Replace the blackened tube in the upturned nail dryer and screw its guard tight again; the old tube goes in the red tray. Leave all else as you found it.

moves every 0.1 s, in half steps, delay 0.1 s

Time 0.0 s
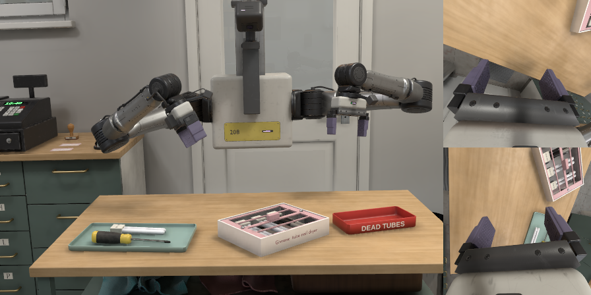C511 R479568628546587484532467411094e405569681 L593570647491598483405486472094e664548697

hold
B500499504
B500498513
B500495527
B500493540
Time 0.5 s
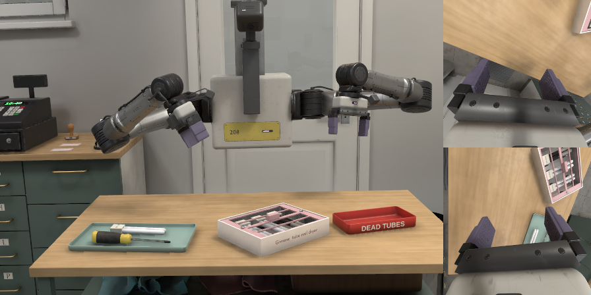C511 R483568626547587486535467412094e407569676 L596570649492598482406486469094e665548702

B499491551
B499489560
B499487567
B497486572
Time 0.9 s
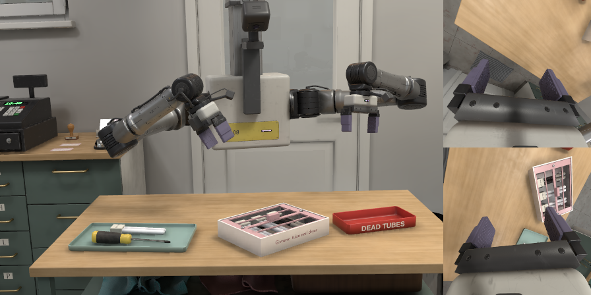C511 R503568621549587495550467420094e418569657 L610570664495598481413486453094e668548728

B496486575
B496487575
B496487572
B495488567
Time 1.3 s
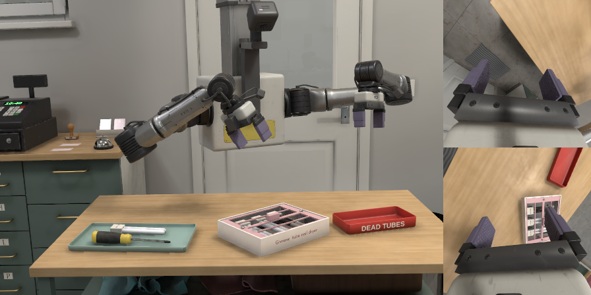C511 R528568621548587506567467433094e438569637 L623570687499598480426486434094e665548762

B495491559
B496493550
B497494539
B497496526
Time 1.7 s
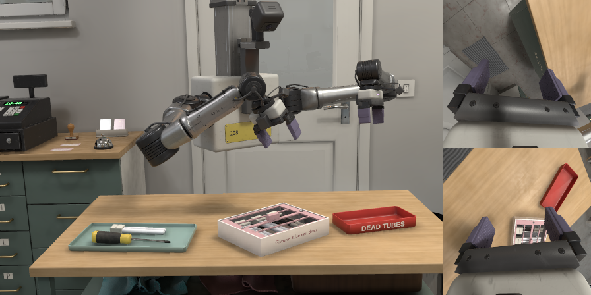C511 R545568625547587514576467444094e454569627 L629570705502598480437486424094e659548786

B498498512
hold
hold
hold
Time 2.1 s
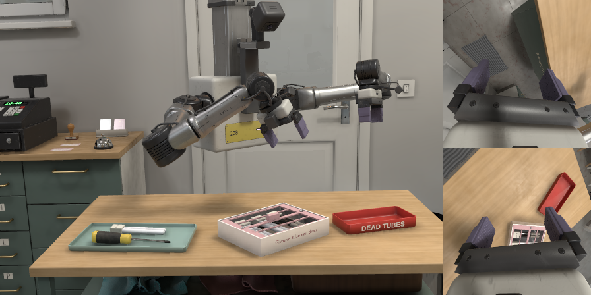C511 R547568625547587514578467446094e456569626 L629570707503598480439486422094e657548789

hold
hold
hold
hold
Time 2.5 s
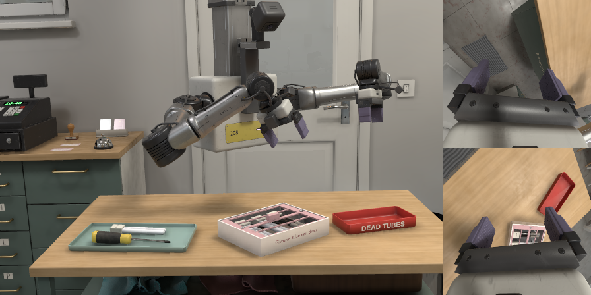C511 R547568626547587514578467446094e456569626 L629570707503598480439486422094e657548789

hold
R501500498498500499500
R503500489494502495500
R506500477490502493500
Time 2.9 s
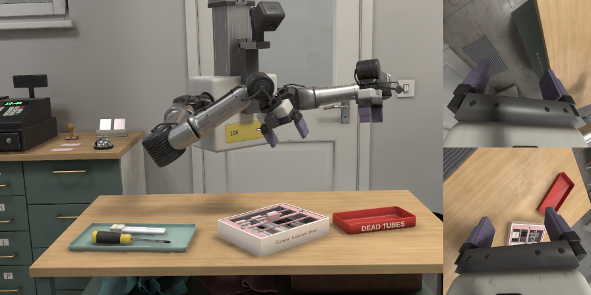C511 R548568625548587512577465446094e455569626 L629570707503598480439486422094e657548789

R509500466485502490500e490498501
R510500455479502485500e486498502
R511498445472504483500e478494502
R510494435463504482500
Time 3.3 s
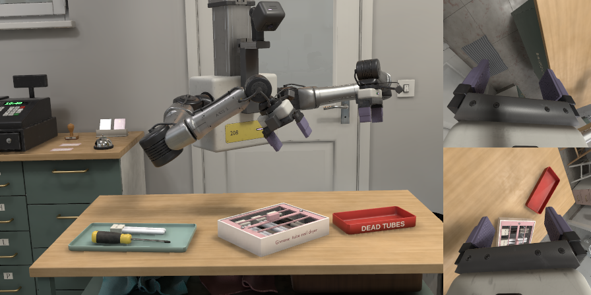C511 R550568615557582498572450452094e452568626 L629570707503598480439486422094e657547789

R507490425456502479500
R502484416448500480500e470496505
R496478409441500484500e468492505
R487468406433498486500e471498507
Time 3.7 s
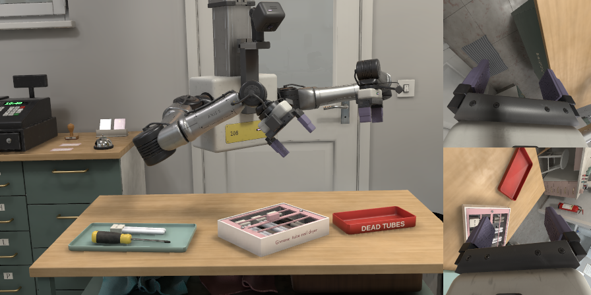C511 R550564595568564465562424480094e447568627 L629570707503598480439486422094e657548789

R481462408426496488500e465496508
R476456411417494493500e461494509
R468450420411494501500e462496511
R463444430407492509500e460494512
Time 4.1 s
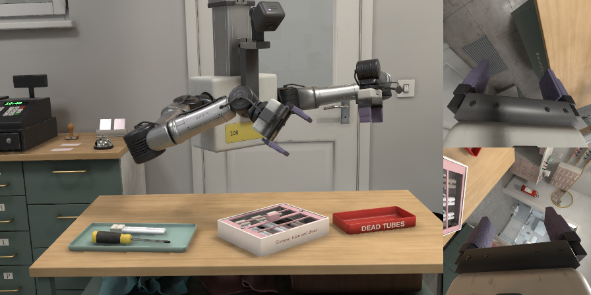C511 R544553576572531438560427533094e439567629 L629570707503598480439486422094e657547789

R460444443400490515500e460492512
R459448460398488522500e458496514
R463452480396486530500e459496516
R463466494394486537500e458496519
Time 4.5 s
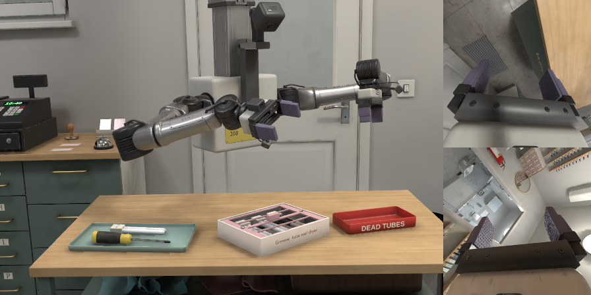C511 R537543569575498434563475573094e430566632 L629570707503598480439486422094e657547789

R462482505394486544500e458494519
R452494508391490553500
R432504501388496564500
R411514495389500570500
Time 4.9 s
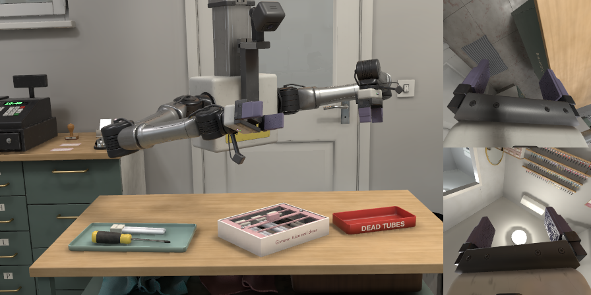C511 R526542570585483450549561563094e419564637 L629570707503598480439486422094e657548789

R402530493393500575500
R398550494398496580500
R394562496407494581500
R388572495418492582500
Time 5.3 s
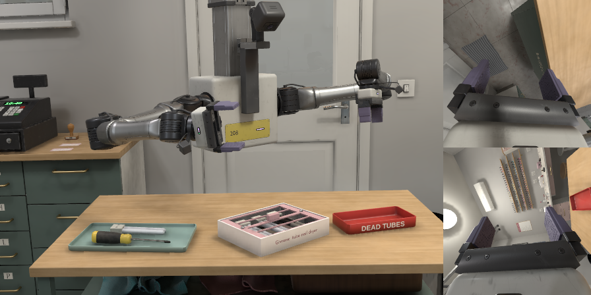C511 R503551568592502460496600496094e406560647 L629570707503598480439486422094e657548789

R382578497428488582500
R377580499438486581500
R375578501448484578500
R371574502459482574500
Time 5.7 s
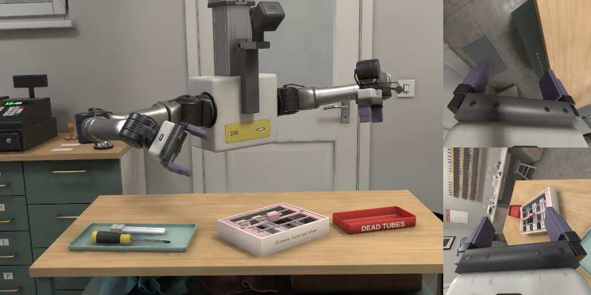C511 R476569568584537460446567449094e395557657 L629570707503598480439486422094e657548789

R373568506468482570500
R378560509475484564500
R387552512481484558500
R396542516489486549500
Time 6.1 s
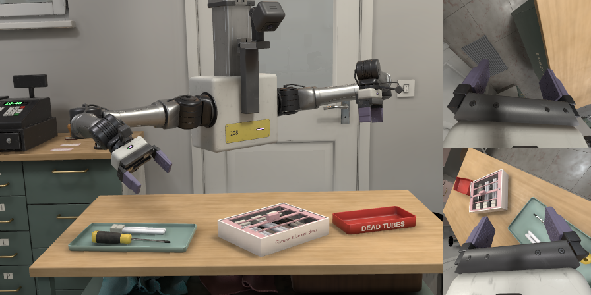C511 R447583571561568459431520430094e389555665 L629570707503598480439486422094e657548789

R411534516493488542500e482500524
R425526514496490535500e485504519
R443518511497492526500
R460512507499496517500
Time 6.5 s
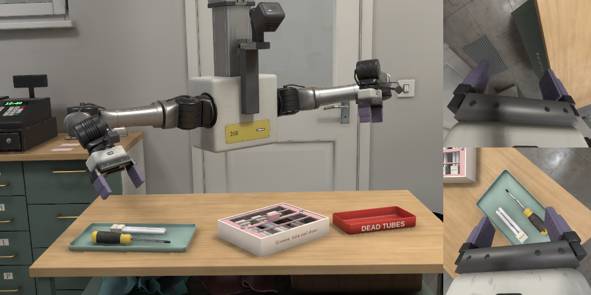C511 R432588573548579461434503425094e386555670 L629570707503598480439486422094e657548789

R478510504501498510500
hold
R500500500
hold
hold
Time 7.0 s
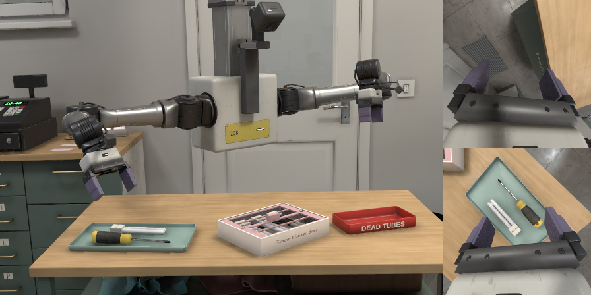C511 R430589574544581461434500425094e386554670 L629570707503598480439486422094e657548789

L490502486498502499497
L476506469497506497490
L457510446494510495500
L444512429491514492483
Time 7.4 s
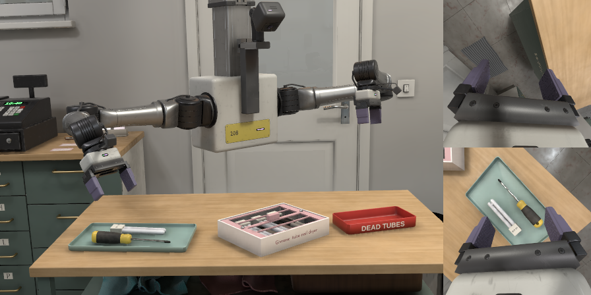C511 R430589574544581461434500425094e386554670 L624571701504597478435486425084e657548781

L436512419489516491500
L434512417490518493493e487492408
L434514417490518493500
L436512419487516491492
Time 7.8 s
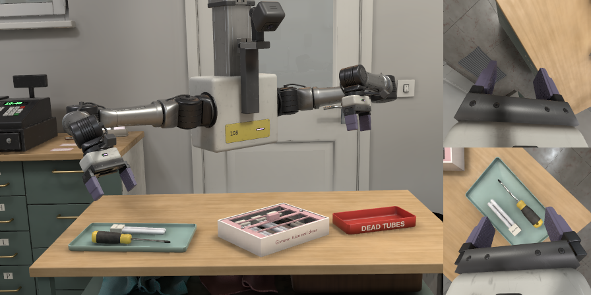C511 R430589574544581461434500425094e386554670 L610574683507595470425485435069e655546761

L434514417487516491500
L434512417490516493493
L434512417490516493500
L436512417489516491493e457496417
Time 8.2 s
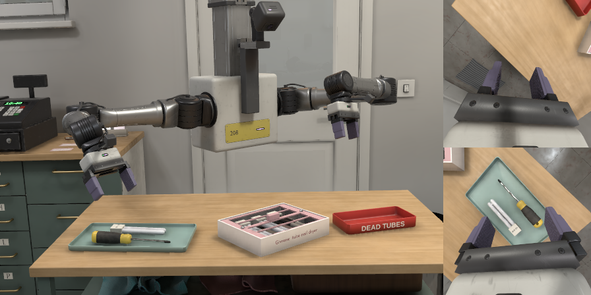C511 R430589574544581461434500425094e386554670 L593577663508591460416485448050e647547741

L436514419489516491500
L435512419487516491492
L434512417488516493500
L434512417490518493493
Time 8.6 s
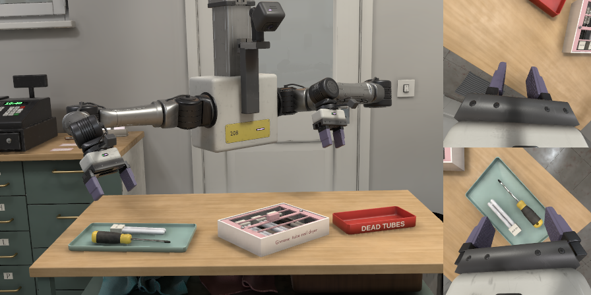C511 R430589574544581461434500425094e386554670 L581580647509588453410486458039e636548724

L436514417489516491500
L436512417487516491492
L434512417487516491500
L436512419489516491493e432500447
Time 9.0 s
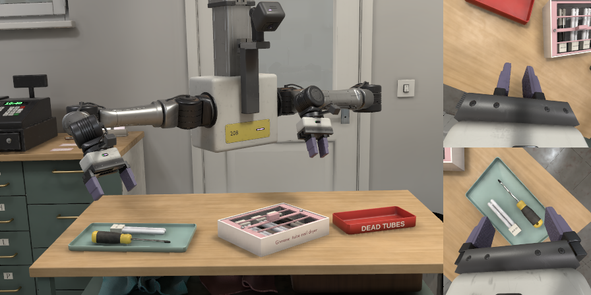C511 R430589574544581461434500425094e386554670 L566583629508583445405490471024e622550710

L436512419489516491500
L436510417489518491492
L434514417490518493500
L434512417488516493497
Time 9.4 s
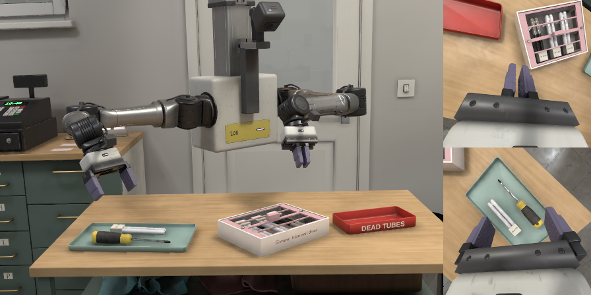C511 R430589574544581461434500425094e386554670 L552586611506578438401494484009e605551699

L436512419487516491500
L440510424489514491495
L455508440492512494500
L472506460495508497500
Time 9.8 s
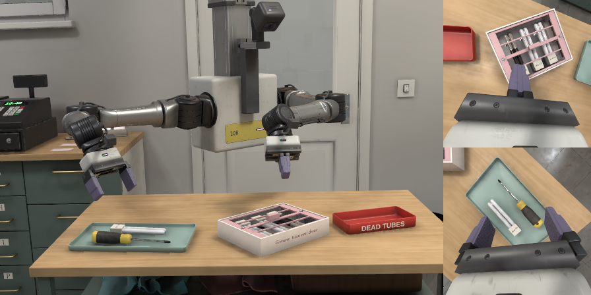C511 R429589574544581461434500425094e386554670 L538588595503573432400499495000e586555692

L490502480496504499500
hold
L504500499
hold
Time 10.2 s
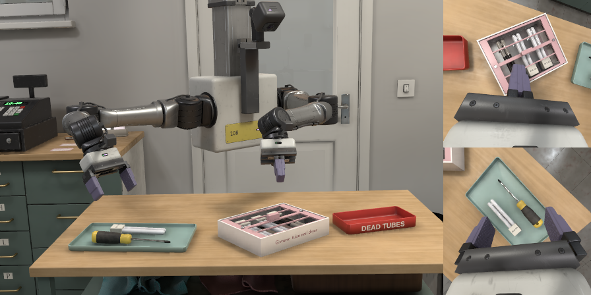C511 R430589574544581461434500425094e386554670 L537588593502572430400499497000e583555691

hold
hold
R498506499501492504495 L504500501502498506500
R494512495504484507484 L507502504505496515500
R491518490505474511500 L512504505505496526500
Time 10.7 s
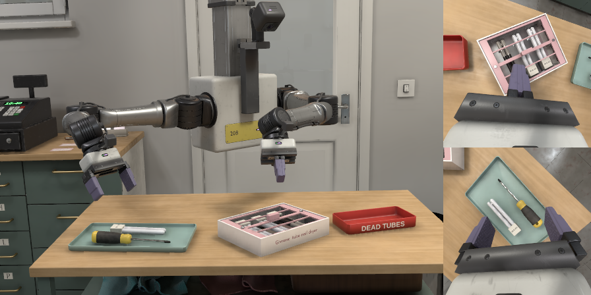C511 R429590574544582464437499422094e387555669 L537588593500573431400496496000e585556692

R490522488506468513474 L515506508507494531500
R488524489506466515500 L515506508508494533500
R486524489506466515476 L513504509508494535500
R485524490506466515500 L515504508508494535500
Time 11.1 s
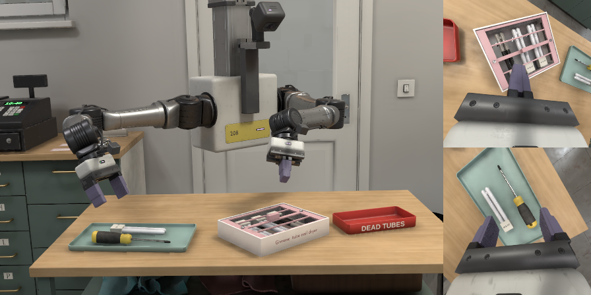C511 R427595572543588478458498409068e392557661 L540590594486575435404473490000e592561694

R486526489506466515484 L513504509506494534500
R486534487506468515500 L515506508506492534500
R486540489506470515500 L515504508508494535500
R490544495503480512500 L515504508508494535500
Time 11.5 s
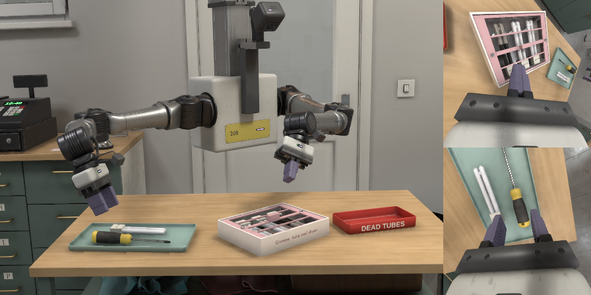C511 R423601569537593493482500402047e399559653 L543591596470572438415450484000e598567696

R495542497502492506500 L515504508508494533500
R498528501 L513504509508494533500
R500510500500500500500 L512504507507494531500
L509502504504496520500
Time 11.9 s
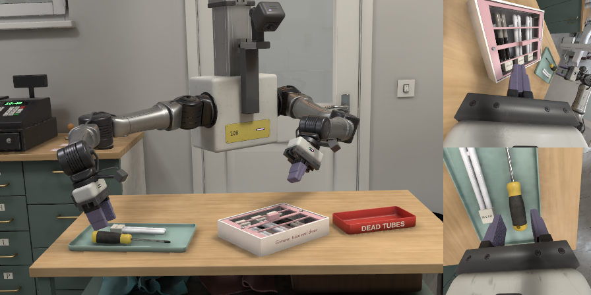C511 R423609569534594496488500401047e400560652 L547591598453565440433430476000e602574699

hold
hold
L498500501500500500500
hold
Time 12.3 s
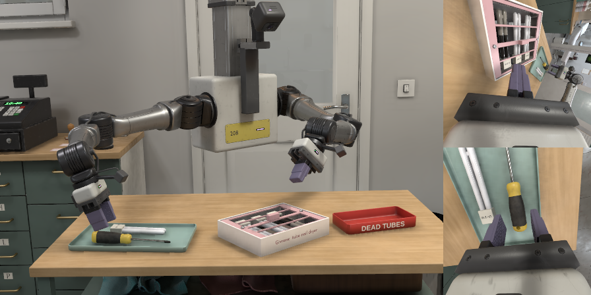C511 R423608568534594496488500401047e400560652 L547591598452564440435428475000e603574700

R500502500 L502500501501500502500
R500512500 L507502502502498514500
R500526500 L512502507506494527500
R501538502500502500500 L515502508508492533500
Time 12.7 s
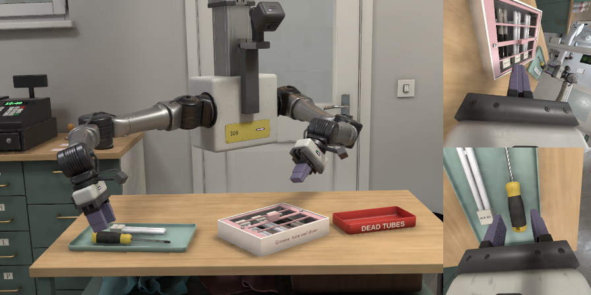C511 R422611568534594496488500401047e401561651 L548592599447560440444422472000e604577701

R501540502 L515502508508494533500
R498534501 L512502507506496527500
R500522500 L509502504504496520500
R500512500 L504500501501498512500
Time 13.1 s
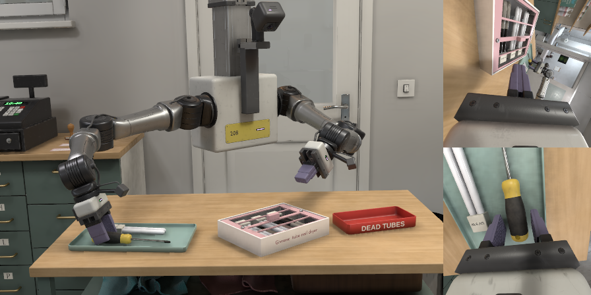C511 R423618569534594496487500401047e401563651 L551592600437551441462414466000e607583704

hold
hold
R500498500500500500460
R500498500500500500460
R500500500500500500460
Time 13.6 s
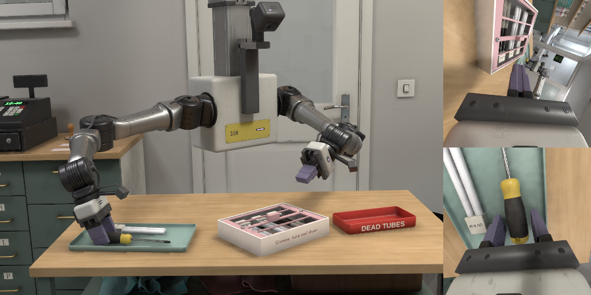C511 R422619569534594496487500401040e401563651 L551592600437550441464413466000e607584704

R500500500500500500460
R500500500500500500464
hold
R500498500
R500488500
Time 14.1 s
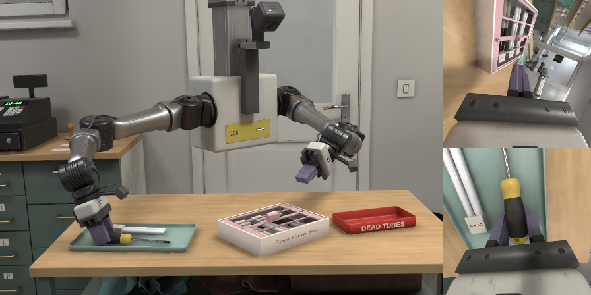C511 R422619569534594496487500401033e401563651 L551592600437550441464413466000e607584704

R500474500
R499454498
R500440500
R500448500
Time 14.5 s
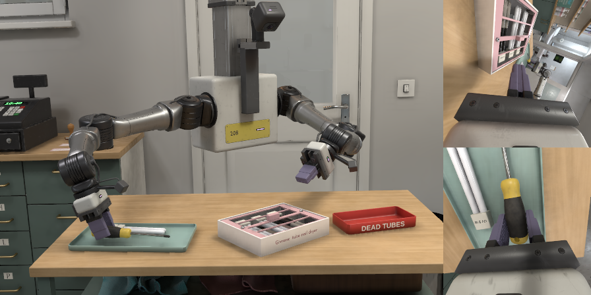C511 R422610569534594496487500401032e400561652 L551592600437550441464413466000e607584704

R500464500
R500482500
hold
hold
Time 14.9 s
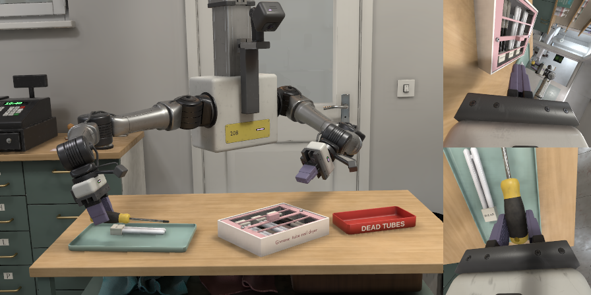C511 R422605569534594496487500401032e400560652 L551592600437550441464413466000e607584704

hold
R510486499500498500506
R525474501500494500500
R561480501499484498500
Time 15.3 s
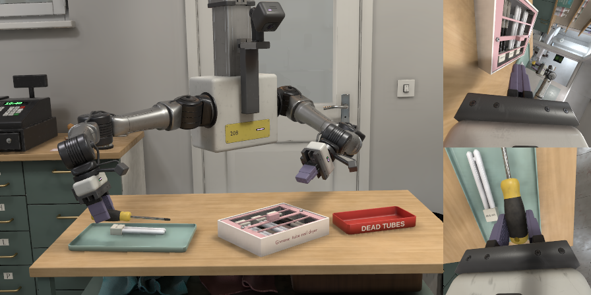C511 R425602569534594496489500401032e400560652 L551592601437550441464413466000e607584704

R593492504499476498500e521496479 Le501500502
R610498505500472500500
R612496505500472500500
R612498505500472500500
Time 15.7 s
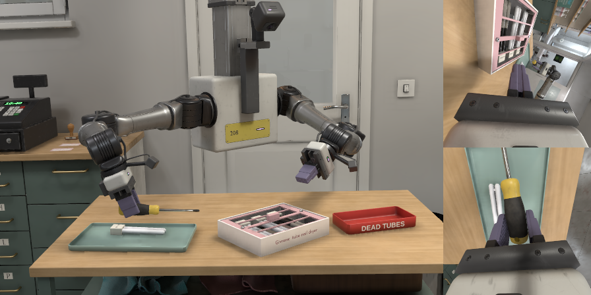C511 R450601570534594504511500401033e406560646 L551592600437550441464413466000e607584704

R612496505500472500500
R612496505502472499500
R612498505501472498500 L500500500
R612498505499472498500
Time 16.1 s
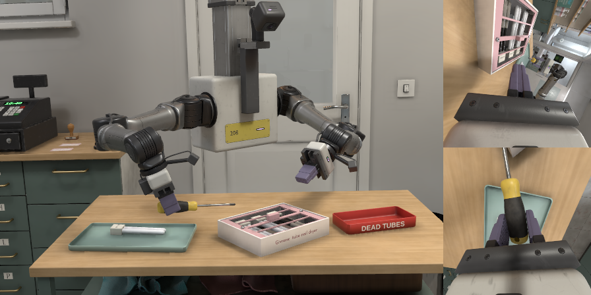C511 R471600571533594510530500405033e418561638 L551592600437550441464413466000e607584704

R610498505500472500500
R609496503500472500500e577496463
R611496503499472498500
R609496503499472498500
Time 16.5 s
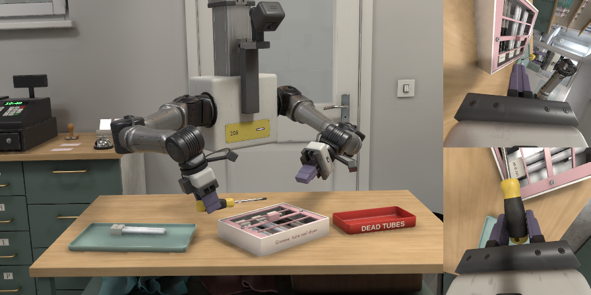C511 R499600572529594518552500415033e434561630 L551592600437550441464413466000e607584704

R610498505500472500500
R609496510500474500500
R606496515500476500500
R593492531500484500500
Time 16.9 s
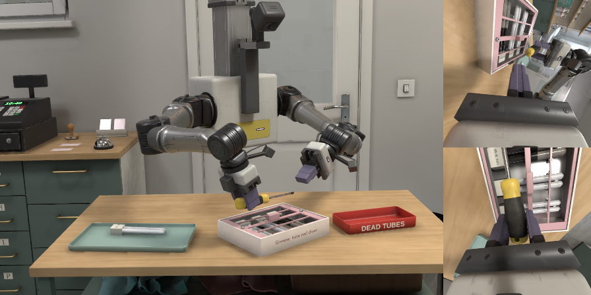C511 R519599573526594523566500425033e455561625 L551592600437550441464413466000e607584704

R574484547498492501500
R545458539495498504500
R523430522493500506500
R517418514492500509500
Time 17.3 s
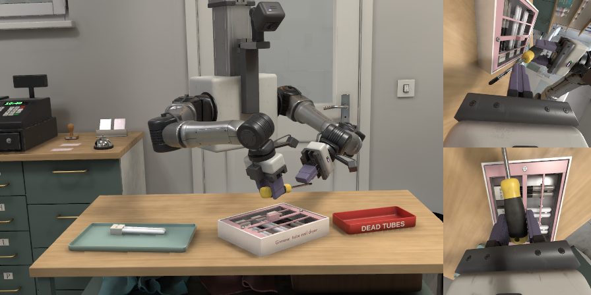C511 R531591581522596520568500427033e459557624 L551592601437550441464413466000e607584704

R522418519491500511506
R531426528489500512500
R535432535489500512506e528452502
R535434535489500512500
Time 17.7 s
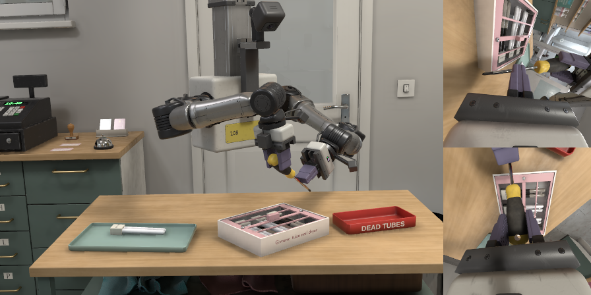C511 R538573588512599511568500427032e464548625 L551592601437550441464413466000e607584704

R535432534489500512500
R542442538489500514500
R546456543491500511500
R543476540492500509500e536468508
